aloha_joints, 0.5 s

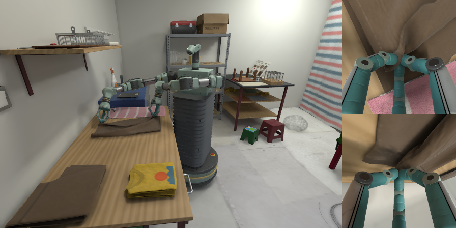R joints 72 58 -69 59 -104 63 109, 669 -507 829, 59 19 -78, 49 68 54, 0, tips 0 -9 144, 6 3 142, -6 4 142. L joints 97 -21 -101 94 -139 100 40, 392 -217 828, 40 -6 -91, 62 -71 32, 3, tips 0 9 143, 10 -4 143, -7 -4 142. Torso joints 253. Base. Camera 1451 505 1379, -81 -43 -39, -46 89 -1
[1.685, -0.360, -1.767, 1.632, -2.424, 1.745, 0.702, 0.02, 0.000, 0.009, 0.143, 0.010, -0.004, 0.143, -0.007, -0.004, 0.142, 1.263, 1.018, -1.205, 1.026, -1.809, 1.105, 1.904, 0.00, 0.000, -0.009, 0.144, 0.006, 0.003, 0.142, -0.006, 0.004, 0.142, 0.253, 0.000, 0.000, 0.000]

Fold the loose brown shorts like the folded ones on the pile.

[1.661, -0.398, -1.798, 1.610, -2.439, 1.746, 0.723, 0.07, 0.000, -0.008, 0.132, -0.014, 0.007, 0.125, 0.014, 0.008, 0.125, 1.216, 1.037, -1.167, 1.004, -1.731, 1.083, 1.827, 0.09, 0.000, 0.009, 0.132, -0.016, -0.009, 0.125, 0.015, -0.009, 0.125, 0.253, 0.000, 0.000, 0.000]
